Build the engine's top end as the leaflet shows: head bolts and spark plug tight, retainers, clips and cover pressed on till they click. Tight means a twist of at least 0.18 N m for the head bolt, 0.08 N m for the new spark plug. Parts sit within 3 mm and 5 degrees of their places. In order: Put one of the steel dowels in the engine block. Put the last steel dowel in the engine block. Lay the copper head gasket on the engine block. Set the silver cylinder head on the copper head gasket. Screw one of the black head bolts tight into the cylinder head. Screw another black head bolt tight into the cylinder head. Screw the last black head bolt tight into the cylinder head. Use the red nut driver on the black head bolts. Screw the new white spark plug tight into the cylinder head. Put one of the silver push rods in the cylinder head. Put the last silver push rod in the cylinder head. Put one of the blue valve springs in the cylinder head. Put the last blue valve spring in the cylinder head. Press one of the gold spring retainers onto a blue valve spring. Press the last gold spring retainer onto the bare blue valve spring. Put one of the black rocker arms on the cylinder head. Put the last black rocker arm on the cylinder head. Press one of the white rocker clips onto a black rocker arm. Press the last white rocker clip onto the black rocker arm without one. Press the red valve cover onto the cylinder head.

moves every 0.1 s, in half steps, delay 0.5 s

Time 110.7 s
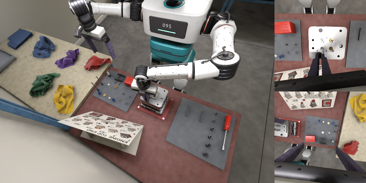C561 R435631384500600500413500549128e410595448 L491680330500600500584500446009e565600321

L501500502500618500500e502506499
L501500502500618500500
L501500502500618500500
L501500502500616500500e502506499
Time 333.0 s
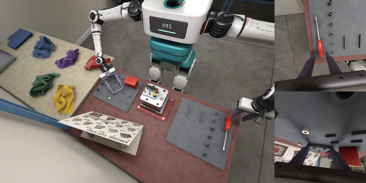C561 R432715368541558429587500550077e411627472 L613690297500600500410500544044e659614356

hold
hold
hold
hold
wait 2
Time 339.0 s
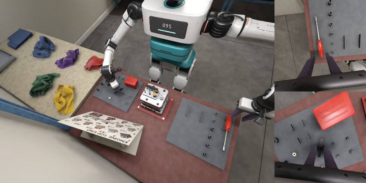C561 R432717370500600501550501414018e428666442 L613690297500600500410500544044e659614356

R512438493500486500500e464452485
R531418484500468500500e460436470
R551418474500448500500e463426455
R566428468502432499500e471422442
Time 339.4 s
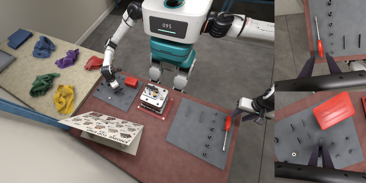C561 R432716369500600500551500414013e427665442 L613690297500600500410500544044e659614356

R571434464500426497500e480420435
R572434463500426497500e489418433
R573434464500424497500e498412431
R573434464499424498500e508412431
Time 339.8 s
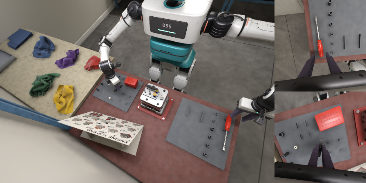C561 R437702367499600500565501424013e421656439 L613690297500600500410500544044e659614356

R572434463499426498500e518418434
R572434463502426499500e528424434
R572434463502426499500e538434434
R572434463499426498500e542438440 Le500500500
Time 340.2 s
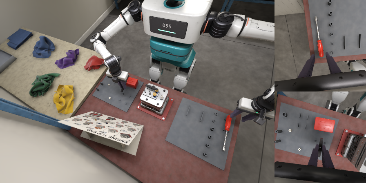C561 R454685358499600500597501477013e416633421 L613690297500600500410500544044e659613356

R574438462499426498500e551440441
R578446461500428500500e558456441
R580462460500434500500e562470446
R574476462499444498500e561466454
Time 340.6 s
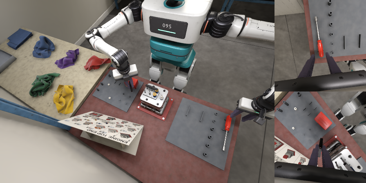C561 R470671350500600501594500534013e422617406 L613690297500600500410500544044e659614356

R558498471499464498500e544474472
R538514481497484500500e528494481
R517518489
R505512496
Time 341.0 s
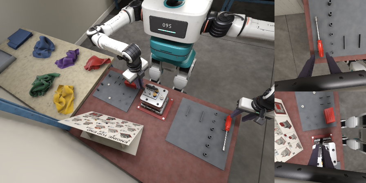C561 R487659341499600501563500577013e435606393 L613690297500600500410500544044e659613356

R500508500
hold
R500500500
hold
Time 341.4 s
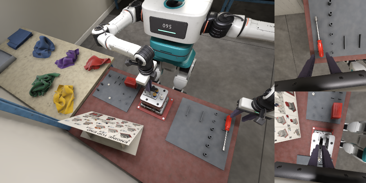C561 R496660337499600500549500587013e442603388 L613690297500600500410500544044e659614356

hold
R500502500500498500500
R500506500
R500508500
R500508500
R500510500
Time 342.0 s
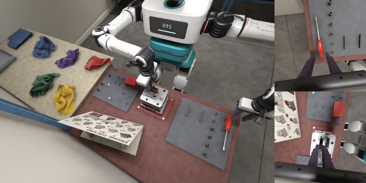C561 R496661336500600500549500587013e442604388 L613690297500600500410500544044e659614356

R500510500
R500510500
R500508500
R500510500
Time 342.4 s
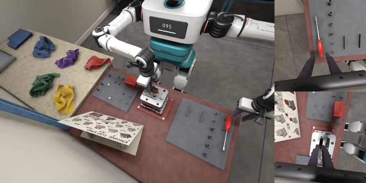C561 R496663336500600500548500588013e442605388 L613690297500600500410500544044e659614356

R500510500
R500510500
R501508502
hold
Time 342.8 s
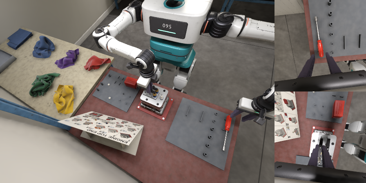C561 R496665336500600500548500587013e442606388 L613690297500600500410500544044e659614356

R500502500
hold
hold
R500500500500500500514
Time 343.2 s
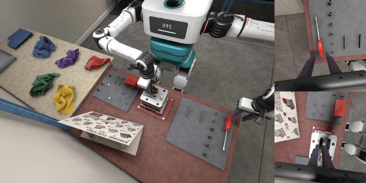C561 R496667336500600500548500587013e442607388 L613690297500600500410500544044e659614356

R500500500500500500507
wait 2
R501488502
R500468500
R481460505500498500508
R442470514502494499500
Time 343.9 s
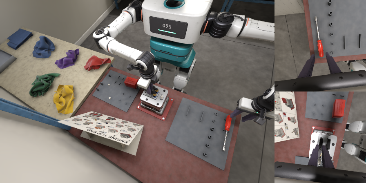C561 R496667336500600500548501587025e442607388 L613690297500600500410500544044e659614356

R409496519502488499500
R394532523500482500500
R391556525500478500500
R393564524500478500500
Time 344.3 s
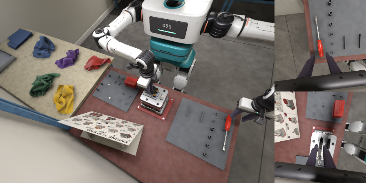C561 R496663336500600500548500588020e441605388 L613690297500600500410500544044e659614356

R393566524501478502500
R395568524501478502500
R395570524500480500500
R395570524500480500500
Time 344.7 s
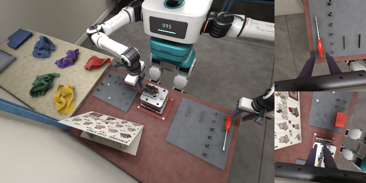C561 R476665341500600500538500592028e427609401 L613690297500600500410500544044e659614356

R395570524501478502500
R396568521500478503500
R400566521498480501500
R410560521500482500500
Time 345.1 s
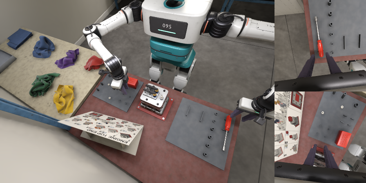C561 R452680346500600500522500597028e417617415 L613690297500600500410500544044e659614356

R431554515500488500500
R456550508498494501500
R476538505e500506503
R491522502
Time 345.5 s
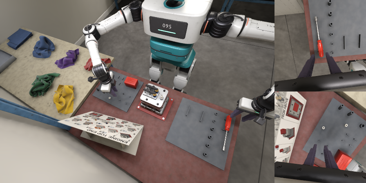C561 R429695352500600500506500600028e412623426 L613690297500600500410500544044e659614356

R499510498
hold
hold
hold
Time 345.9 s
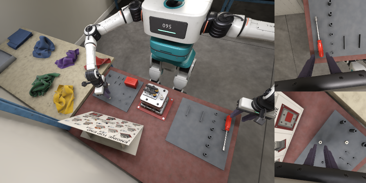C561 R417706355501600500499500600028e412626429 L613690297500600500410500544044e659614356

R499520498
R498540497
R498538497
R499522498500500500472
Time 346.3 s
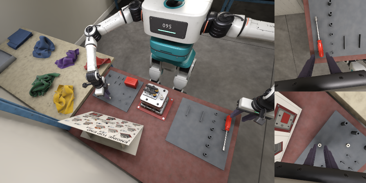C561 R416710355500600500498500600028e412626428 L613690297500600500410500544044e659614356

R502510499
hold
R500500500
hold
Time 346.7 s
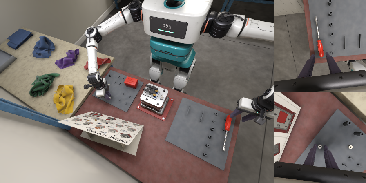C561 R415716354500600500498500600028e413629427 L613690297500600500410500544044e659614356

hold
R500498500
R500488500
R502472499
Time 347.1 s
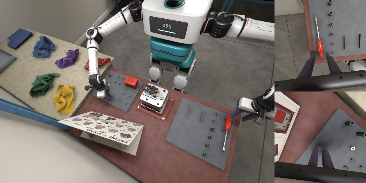C561 R415717354500600500498500600013e413629427 L613690297500600500410500544044e659614356

R512446499500494500500
R529424495500486500500
R558420494500476500500
R586428490503468500500
R600432487503462500500
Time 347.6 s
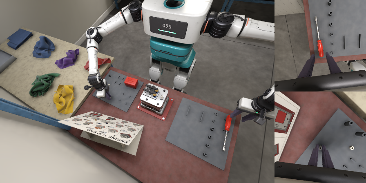C561 R415714354500600500498500600013e413628427 L613690297500600500410500544044e659614356

R602434485502460499500
R602434488502462499500
R602434488502462499500
R600434487502462499500
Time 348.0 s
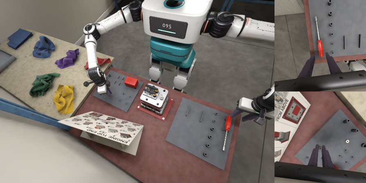C561 R427698353499600500481500598013e412622426 L613690297500600500410500544044e659614356

R600434487500462497500e532464446
R603436487499460498500
R603438487500460500500
R603440487500462500500
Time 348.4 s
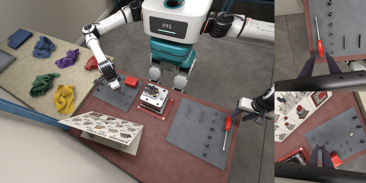C561 R447684350499600500456500590013e415618419 L613690297500600500410500544044e659614356

R603444487502464499500
R596456487502468499500
R586472487499476498500
R567494492499486498500
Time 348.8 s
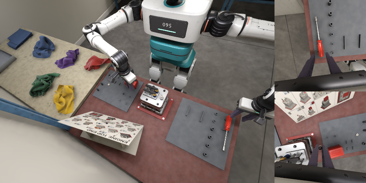C561 R473668347499600500429500570013e424609403 L613690297500600500410500544044e659613356

R545512493499494498500
R522516496
R506512498
R500508500
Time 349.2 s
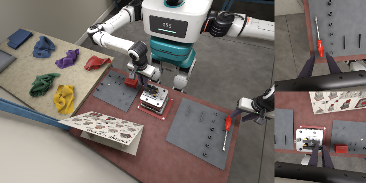C561 R494659344499600501414499551013e437603391 L613690297500600500410500544044e659613356

hold
hold
hold
hold
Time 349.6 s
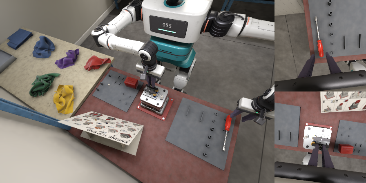C561 R500661343500600500413500549013e441604388 L613690297500600500410500544044e659613356

R498504501
R500506503
R500508503
R500510500
R499510498
R500508500
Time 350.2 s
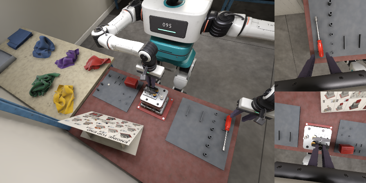C561 R500662343500600500413500549013e441605388 L613690297500600500410500544044e659613356

R500508500
R500508500
R500508500
R500508500
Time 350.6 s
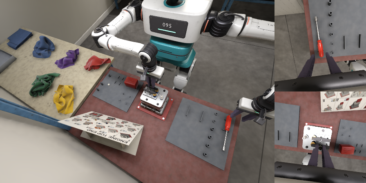C561 R500664343500600500413500549013e441606388 L613690297500600500410500544044e659613356

R500508500
R500506500
R500500500
R500496500
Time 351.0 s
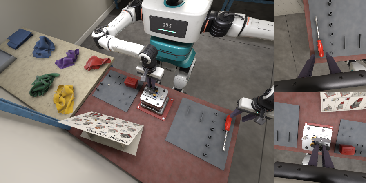C561 R500665343500600500413500549013e440607388 L613690297500600500410500544044e659613356

hold
hold
R500496500500498500515
R500496500500498500509
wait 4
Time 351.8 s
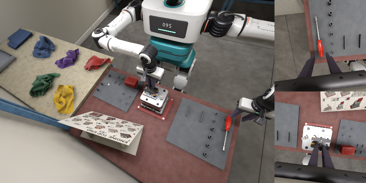C561 R500665343500600500413500549013e440607388 L613690297500600500410500544044e659613356

R500498500
R500488500
R495478504500500500506
R471474515
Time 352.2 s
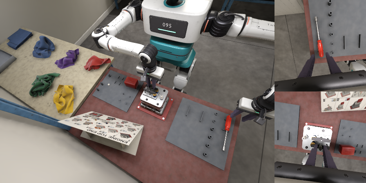C561 R500665343500600500412500548022e440606388 L613690297500600500410500544044e659613356

R444480525
R422506536
R408534545
R405548547
R405550547
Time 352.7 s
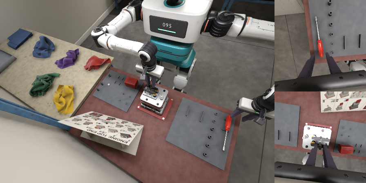C561 R497661344500600500413500548028e438605390 L613690297500600500410500544044e659613356

R407552546
R405554544
R407554543
R408554545e467518588
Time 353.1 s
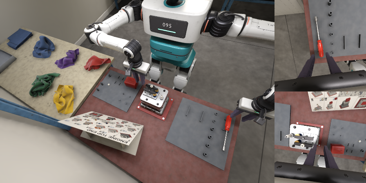C561 R478666354500600500412501548028e424609405 L613690297500600500410500544044e659613356

R408554545e474514588
R407552546e479514589
R407552546e486512584
R407554543
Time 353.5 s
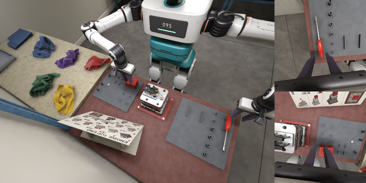C561 R457678364500600500412500548028e413616424 L613690297500600500410500544044e659613356

R407552543
R410550543
R421548538
R433544531
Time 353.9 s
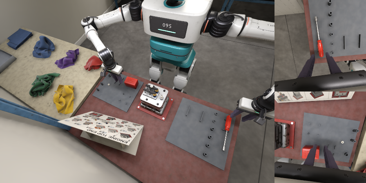C561 R437690374501600500412501548028e408619443 L613690297500600500410500544044e659614356

R456542521
R474538512
R489526506
R497514502
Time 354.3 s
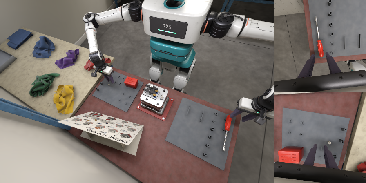C561 R418701383501600500412500548028e408621457 L613690297500600500410500544044e659614356

hold
hold
hold
hold
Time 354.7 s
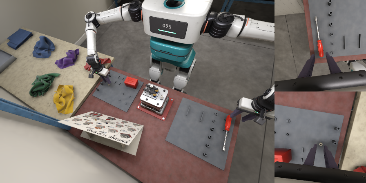C561 R411708387500600500412500548028e408622459 L613690297500600500410500544044e659614356

R499512496
R498526494
R498530497
R499528498
R500520500
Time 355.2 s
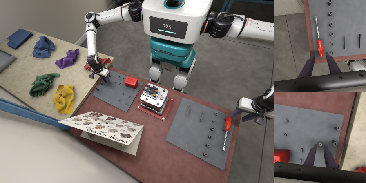C561 R411709387500600500412500548028e408623459 L613690297500600500410500544044e659614356

R500512500500500500472
R500506500
hold
hold
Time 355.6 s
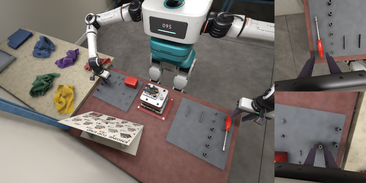C561 R410715386500600500412500548028e408625457 L613690297500600500410500544044e659614356

hold
hold
R500498500
R500488500
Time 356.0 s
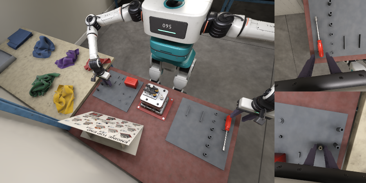C561 R410717386500600500412500548020e409626457 L613690297500600500410500544044e659614356

R502474499
R511448494
R525428486e497474500
R553426470
R579436455
